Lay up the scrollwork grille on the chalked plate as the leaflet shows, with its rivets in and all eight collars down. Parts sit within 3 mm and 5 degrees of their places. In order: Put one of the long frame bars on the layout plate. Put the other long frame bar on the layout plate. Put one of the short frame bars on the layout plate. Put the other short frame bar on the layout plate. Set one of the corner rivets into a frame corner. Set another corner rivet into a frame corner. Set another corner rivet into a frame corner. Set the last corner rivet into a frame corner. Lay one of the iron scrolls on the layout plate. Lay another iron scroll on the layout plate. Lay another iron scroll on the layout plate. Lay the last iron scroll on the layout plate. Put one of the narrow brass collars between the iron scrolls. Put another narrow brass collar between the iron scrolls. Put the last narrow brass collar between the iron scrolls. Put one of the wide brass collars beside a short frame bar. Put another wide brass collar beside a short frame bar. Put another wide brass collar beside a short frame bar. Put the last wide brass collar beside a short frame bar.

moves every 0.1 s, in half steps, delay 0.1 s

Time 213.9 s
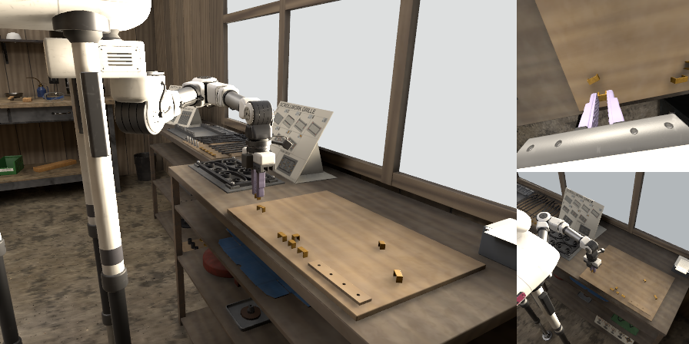C516 R499589505501600501546500411016e454522580

R469500606500498500500
R469500606
R469500606
R469500606
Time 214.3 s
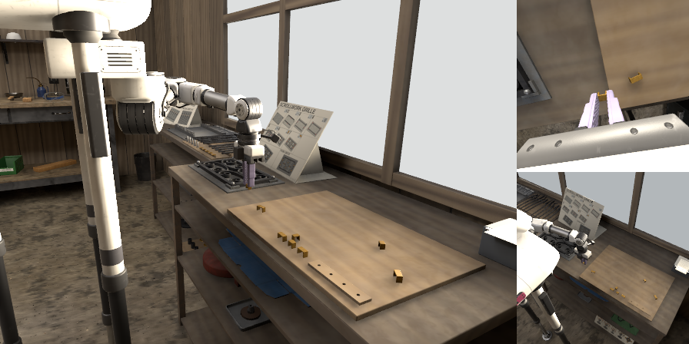C516 R493589527500600500547500412016e426523586

R467498607e392504491
R467498607
R469500606
R469500606
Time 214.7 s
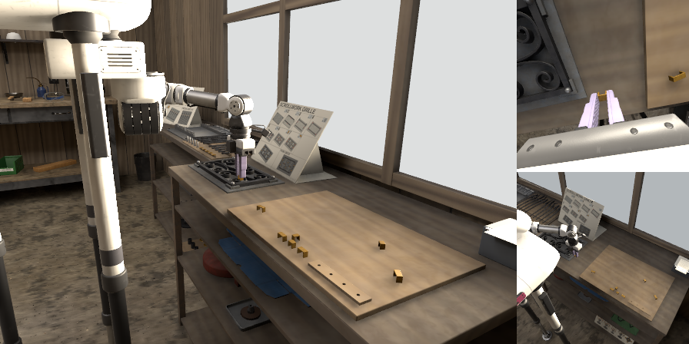C516 R486589550500600500547500412016e403523584

R467500607
R467500607
R468500609502498499500
R468500609
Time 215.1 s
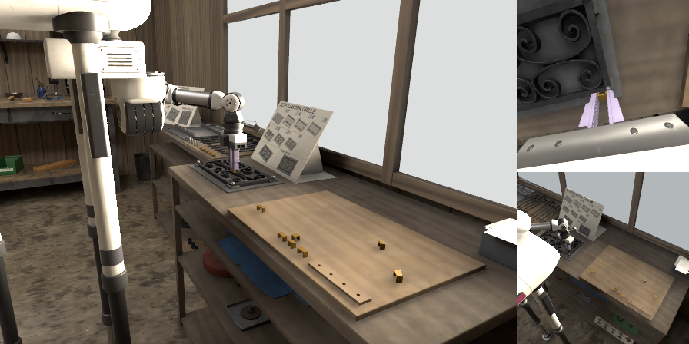C516 R479589572500600500547500412016e389523580

R467500607e471506488
R468502604501500502500e483510493
R470508599
R474516590
